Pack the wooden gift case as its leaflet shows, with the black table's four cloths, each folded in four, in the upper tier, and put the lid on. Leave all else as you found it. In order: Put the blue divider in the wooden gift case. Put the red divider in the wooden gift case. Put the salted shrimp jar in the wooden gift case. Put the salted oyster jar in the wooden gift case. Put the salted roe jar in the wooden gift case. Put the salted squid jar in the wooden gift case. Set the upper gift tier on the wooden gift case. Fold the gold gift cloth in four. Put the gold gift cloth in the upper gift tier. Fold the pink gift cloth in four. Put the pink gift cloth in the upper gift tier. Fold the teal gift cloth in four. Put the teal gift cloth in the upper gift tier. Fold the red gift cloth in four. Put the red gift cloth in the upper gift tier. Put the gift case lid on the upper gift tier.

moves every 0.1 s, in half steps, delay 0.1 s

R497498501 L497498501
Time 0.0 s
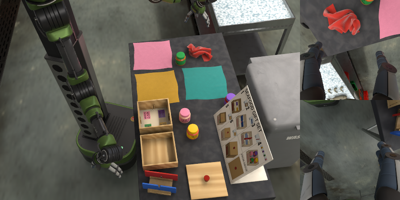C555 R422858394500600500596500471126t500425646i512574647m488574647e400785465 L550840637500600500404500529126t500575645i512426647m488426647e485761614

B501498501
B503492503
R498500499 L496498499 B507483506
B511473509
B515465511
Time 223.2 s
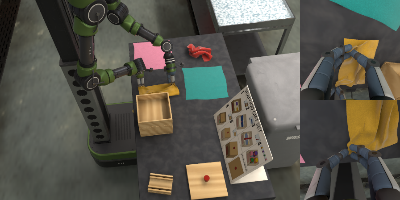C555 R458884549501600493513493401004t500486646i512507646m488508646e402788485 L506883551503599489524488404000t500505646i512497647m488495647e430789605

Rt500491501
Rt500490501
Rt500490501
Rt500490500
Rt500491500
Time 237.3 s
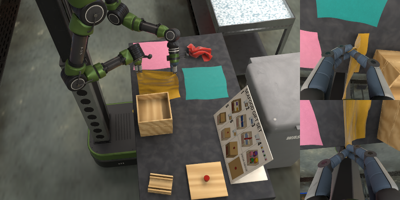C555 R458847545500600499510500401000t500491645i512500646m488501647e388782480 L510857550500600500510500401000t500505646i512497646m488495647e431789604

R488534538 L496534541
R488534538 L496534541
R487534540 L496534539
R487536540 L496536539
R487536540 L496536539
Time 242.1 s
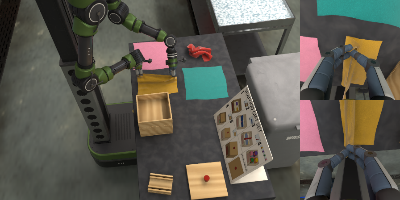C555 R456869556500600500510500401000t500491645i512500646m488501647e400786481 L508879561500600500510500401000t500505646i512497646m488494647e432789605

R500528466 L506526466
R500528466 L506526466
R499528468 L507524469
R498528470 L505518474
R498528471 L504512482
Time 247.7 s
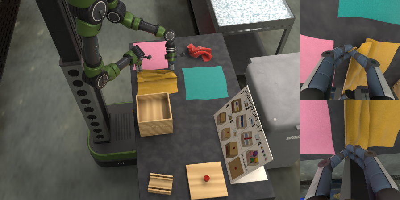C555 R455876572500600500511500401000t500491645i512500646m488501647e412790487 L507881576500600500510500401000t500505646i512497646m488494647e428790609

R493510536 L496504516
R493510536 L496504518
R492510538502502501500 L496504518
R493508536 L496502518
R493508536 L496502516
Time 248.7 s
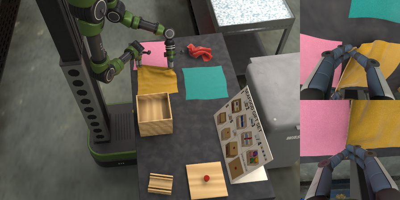C555 R454880585500600500510500400000t500491645i512500646m488501647e419791497 L506883582500600500510500401000t500505646i512497646m488494648e426790610

hold
hold
R496498499 L499498502
R494498498500498500500 L500496506
R495498496 L500496513
R495496492 L498494516
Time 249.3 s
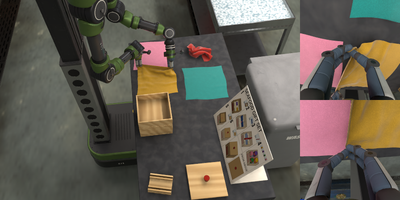C555 R454880586500600500510500400000t500491645i512500646m488501647e419791497 L506883583500600500510500401000t500505646i512497646m488494648e426790611

R497496486 L498492512
R497494480 L499490504
R498494471500498500500 L502486490500500500500
R500492464 L504486478
R503492456 L504484465
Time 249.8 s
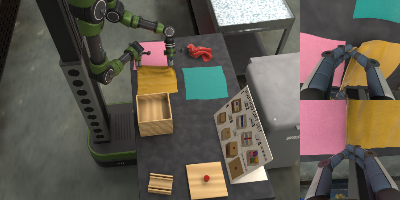C555 R453880582500600500511500401000t500491645i512500646m488501647e418791495 L505881584500600500510500401000t500505646i512497646m488494648e425790611

R504492455 L506484462
R503494452 L504484459
R504496455 L505488457
R505498453 L505492457
R504500455 L506498455
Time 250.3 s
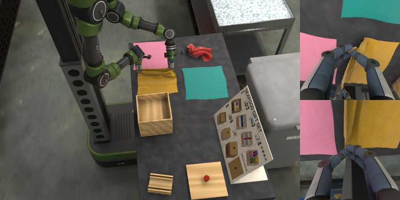C555 R454878573500600500511500401000t500491645i512500646m488501647e413790489 L506879576500600500510500401000t500505646i512497646m488494647e426790610

R503502452 L505500457
R502504454 L503502456
R502504454 L505502457
R504504455 L506504455
R504506455 L505504457
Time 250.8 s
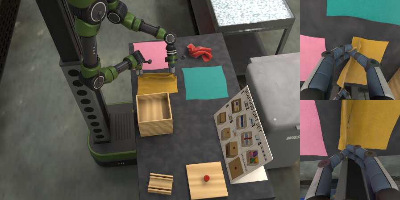C555 R455879564500600500511500401000t500491645i512500646m488501647e408789485 L507879568500600500510500401000t500505646i512497646m488494647e429790607

R504508455 L503506456
R503510458 L504506461
R501512462 L502510465
R502516467 L503514469
R500518470 L504518472
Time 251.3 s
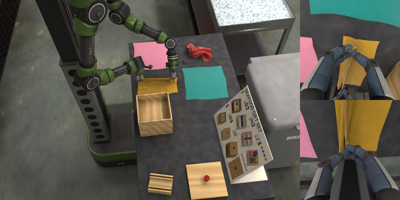C555 R456881554500600500511500401000t500491645i512500646m488501647e402787484 L508881558500600500510500401000t500505646i512497646m488494647e433789604

R500522472 L503520475
R501522475 L503520475
R501520475 L503520475
R499518478 L500518477
R498514482 L502514484
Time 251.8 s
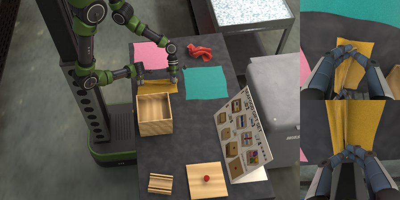C555 R457885549500600500511500401000t500491645i512500646m488501647e400787485 L509885552500600500510500401000t500505646i512497646m488494647e438787601

R499510487 L500510489
R498506493 L500504494
hold
hold
hold
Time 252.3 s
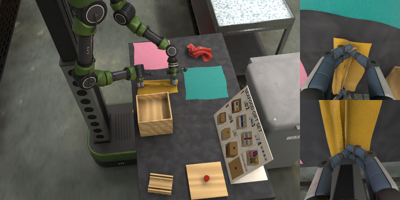C555 R457887547500600500511500401000t500491645i512500646m488501647e399787486 L509887550500600500510500401000t500505646i512497646m488494647e441786599

hold
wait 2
R497496503 L498496506
R497492509 L498492510
R495484519 L497486520
R493476530 L494478528
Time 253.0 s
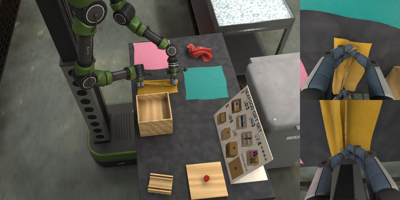C555 R457887547500600500511500401000t500491645i512500646m488501647e399787486 L509887551500600500510500401000t500505646i512497646m488494647e440786599

R493470536 L493474536
R492466540 L492470540
R492466540500502500500 L494470540
R493466542 L492470540
R493470542 L493474542
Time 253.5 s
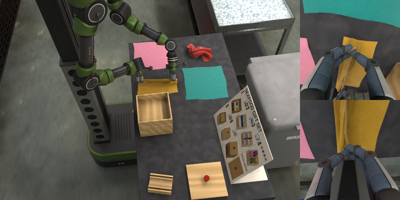C555 R456881554500600500511500401000t500491645i512500646m488501647e402787484 L508882557500600500510500401000t500505646i512497646m488494647e434788604

R492476544 L493478542
R492484546 L492488546
R491494548 L491494548
R490500550 L492500550
R491504552 L492504550
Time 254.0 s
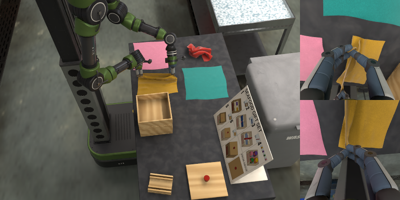C555 R456876563500600500510500401000t500491645i512500646m488501647e407788484 L507878566500600500510500401000t500505646i512497646m488494647e429790607

R491506552 L492506550
R491506552 L492506550
R491508548499500502500 L491508548
R492508546 L492508546
R491510541 L494510540
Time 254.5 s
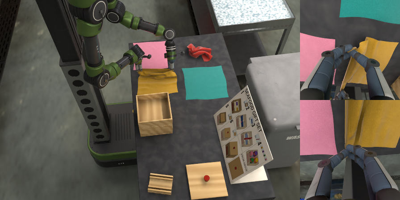C555 R455878574500600500510500401000t500491645i512500646m488501647e414790489 L506879576500600500510500401000t500505646i512497646m488494647e426790610

R492512538 L494510534
R494514534 L495512530
R493514531 L496512528
R493514531 L497512526
R493514530 L495512526
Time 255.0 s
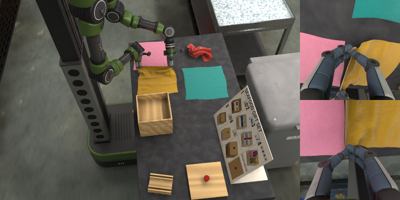C555 R454881583499600499510499401000t500491645i512500646m488501647e418791495 L505882585500600500510500401000t500505646i512497646m488494647e425790611

R494514528 L495512524
R495514526 L495512524
R496510522 L498508518
R496508516 L498506512
L498502506
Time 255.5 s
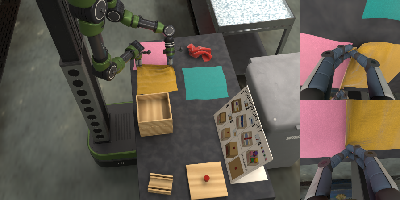C555 R453884589500600499510499401000t500491645i512500646m488501647e421791501 L505885590500600500510500401000t500505646i512497646m488494647e426790612

hold
hold
hold
R498494495 L500496496
R498490489 L502492490
R501484481501500498500 L502486484
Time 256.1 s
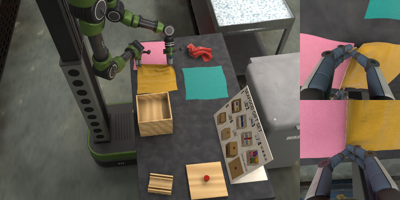C555 R453884590499600500510500401000t500491645i512500646m488501647e422791502 L505885591500600500510500401000t500505646i512497646m488494647e426790612

R501480475 L502480477
R501478468 L503478474
R501476468 L503478474
R502476467 L503478474
R501476468 L501478473
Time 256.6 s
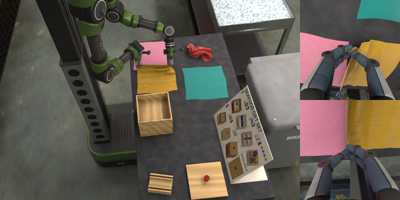C555 R453880584500600500510500400000t500491645i512500646m488501647e419791496 L505881586500600500510500401000t500505646i512497646m488494647e425791611

R501476468 L501478473
R501476468 L502478471
R501476468 L502478471
R501476468 L502478471
R502478467 L502480471
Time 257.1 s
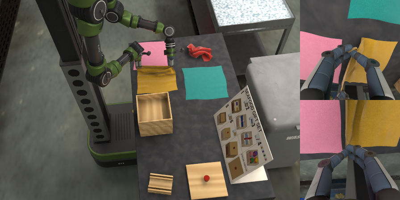C555 R454875578500600500510500401000t500491645i512500646m488501647e415790490 L506877580500600500510500401000t500505646i512497646m488494647e424791611

R502482467 L502482471
R502486465 L503486469
R503488463 L504490467
R503492463 L504492467
R503496463 L504496467
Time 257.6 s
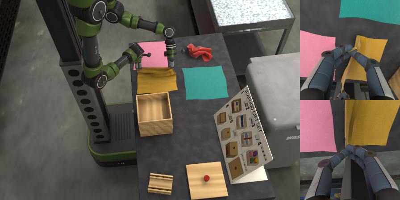C555 R455871571500600500510500401000t500491645i512500646m488501647e410789485 L506874574500600500510500401000t500505646i512497646m488494647e425791610

R502504465 L505502468
R500512464 L503510469
R502516467 L502514471
R502518467 L502516471
R502522467 L504516472
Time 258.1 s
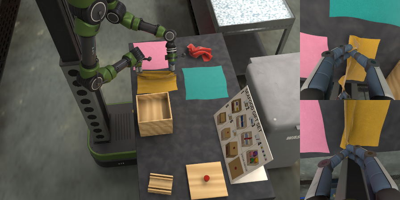C555 R456872563500600500510500400000t500491645i512500646m488501647e405788483 L507875567500600500510500401000t500505646i512497646m488494647e427790608

R501524468 L503518474
R502526471 L501522475
R501526473 L502522477
R501528475 L502524477
R501528475 L502522477
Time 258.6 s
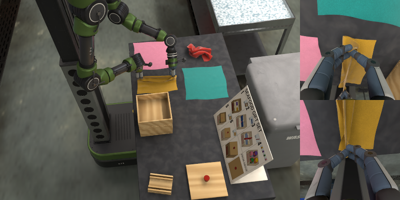C555 R456877556500600500510500401000t500491645i512500646m488501647e402787483 L508879561500600500510500401000t500505646i512497646m488494647e431789605

R501528475 L502522477
R501528473 L502522477
R500528472 L499522478
R499526474 L501522479
R499522478 L502518484
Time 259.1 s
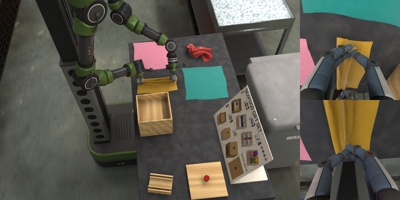C555 R457883551500600500510500400000t500491645i512500646m488501647e400787484 L508884557500600500510500401000t500505646i512497646m488495647e436788603

R500518483 L500514487
L501506492
hold
hold
hold
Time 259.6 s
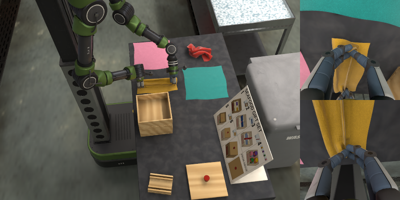C555 R457887547500600500510500401000t500491645i512500646m488501647e399787486 L509887554500600500510500401000t500505646i512497646m488495647e439786601

Ri500485492m500483491 Lt500486493
Rt500513493i500494496m500493495 Lt500494496i500502498m500505497
Rt500496498i500512500m500511499 Lt500510499i500487500m500490499
Rt500484500i500521501m500520500 Lt500517500i500478501m500486499
Rt500481501i500519500m500523500 Lt500523501i500479501m500479500
Ri500519500 Lt500516500i500485500m500485500
Rt500494500i500511500m500509500 Lt500507500i500494500
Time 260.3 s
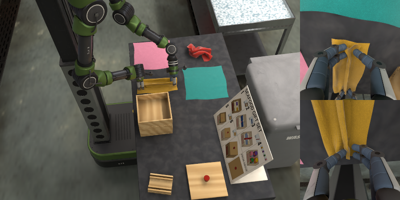C555 R457887547500600500510500401013t500483645i512512647m488513646e399787486 L509887554500600500510500401014t500516645i512483647m488485646e439786601

Lm500497500
Ri500502500
hold
hold
hold
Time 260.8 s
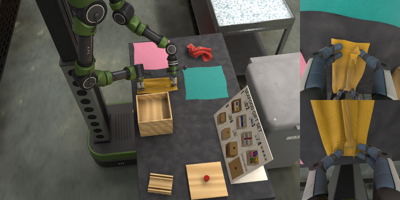C555 R457887547500600500510500401036t500473645i512526646m488526646e399787486 L509887554500600500510500401036t500527645i512474647m488474646e439786601

hold
R498498499
R498494499
R498490499
R497486501 L498496499
R497484501
R499482502 L497496501
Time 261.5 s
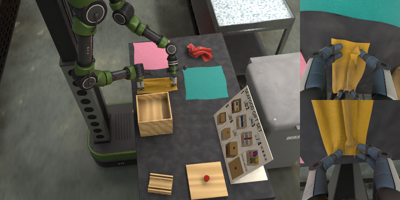C555 R457886547500600500510500401036t500473645i512526646m488526646e398787485 L509887554500600500510500401036t500527645i512474647m488474647e439786601

R499486502 L497496501
R499490502
hold
hold
R498498499
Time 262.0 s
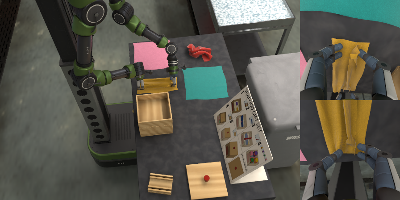C555 R457883547500600500510500401036t500473645i512526646m488526646e398787485 L509887554500600500511500401036t500527645i512474647m488474647e439787601

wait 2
Rt500503500i500496500m500496500 Lt500496500i500505500m500504500
R496500499t500511500i500489500m500489500 L498498499t500495500i500506500m500505500
R497500497t500505499i500497499m500497499 L497496497t500495500m500505500
R496500492t500501500i500498500m500498500 L495496496t500499500i500501500m500502500
R497500490t500502500i500498500m500498500 L494496493t500495499i500504499m500504499
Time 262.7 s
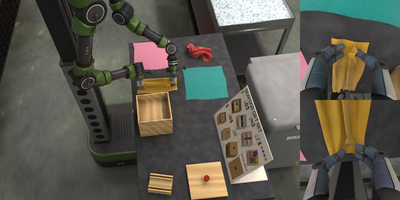C555 R457883547500600500510500401023t500480645i512520646m488520646e397786485 L509886553500600500511500401026t500522645i512479647m488478647e439787601

R495500490500498500500t500508498i500493499m500493499 L492496493t500490497i500508498m500507498
R497502490t500502500i500498500m500498500 L492494493t500498500i500502500m500501500
R496504492t500501500m500499500 Lt500496499i500504499m500504500
R496508494t500507498i500494498m500494498 L495496496t500504502i500497501m500498501
R497512497t500501501i500498501m500499501
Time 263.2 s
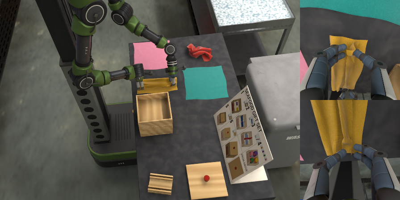C555 R457884545500600500511500401017t500483644i512517646m488516646e396786485 L508886552500600500511500401016t500516644i512484646m488483646e437787601

R498514499t500503499i500497499m500497499
R498516499t500509497i500492498m500492498
R498518499t500501500i500499500m500499500 Lt500501500
R498516499t500505499i500496499m500496499
R499512502t500493503i500505502m500505502
